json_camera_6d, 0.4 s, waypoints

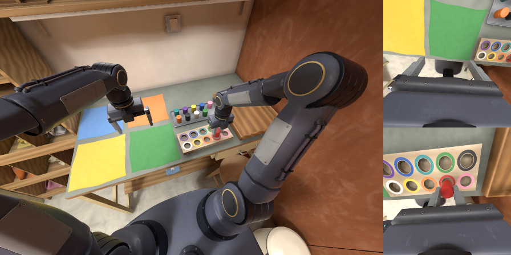R 135 21 732, 0 60 80, 94 -27 21, 31. L -223 -5 562, 0 60 80, 94 -27 21, 110. Base. Camera 674, 0 -60 -80
{"right": {"position": [0.135, 0.021, 0.732], "rotation": [-0.341, -0.749, 0.568, 0.940, -0.270, 0.208], "gripper": 0.031}, "left": {"position": [-0.223, -0.005, 0.562], "rotation": [-0.342, -0.749, 0.568, 0.940, -0.272, 0.207], "gripper": 0.110}, "base": [0.000, 0.000, 0.000]}

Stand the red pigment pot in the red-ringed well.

{"right": {"position": [0.136, 0.032, 0.747], "rotation": [-0.341, -0.750, 0.566, 0.940, -0.271, 0.207], "gripper": 0.027}, "left": {"position": [-0.223, -0.005, 0.562], "rotation": [-0.342, -0.749, 0.567, 0.940, -0.273, 0.206], "gripper": 0.110}, "base": [0.000, 0.000, 0.000]}
